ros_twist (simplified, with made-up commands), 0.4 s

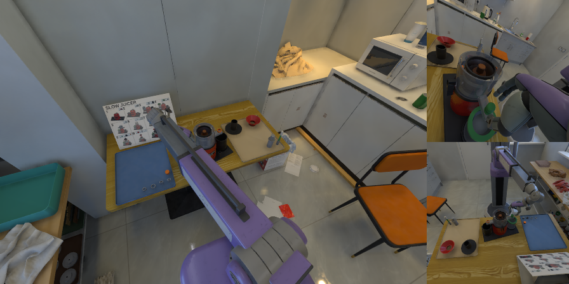R 686 57 944, 13 -13 -98, -58 -81 3, 40, tips 15 21 122, 24 75 123, 6 75 123, -8 31 77, -18 32 69. Base. Head -20 49. Camera 30 145 1672, 62 -23 -75, -35 -94 0

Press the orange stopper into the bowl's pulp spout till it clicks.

twist: {linear: {x: -0.011, y: 0.054, z: 0.030}, angular: {x: 0.00, y: 0.07, z: 0.91}}
gripper: {position: 0.041}
thumb: {thumb_x: 0.000, thumb_y: 0.000, thumb_z: 0.000}
index: {index_x: 0.000, index_y: 0.000, index_z: 0.000}
middle: {middle_x: 0.000, middle_y: 0.000, middle_z: 0.000}
ring: {ring_x: -0.002, ring_y: 0.003, ring_z: 0.003}
little: {little_x: -0.001, little_y: -0.001, little_z: 0.003}
cmd_vel: {linear: {x: 0.000, y: 0.000}, angular: {z: 0.000}}
head: {pan: 0.00, tilt: 0.00}
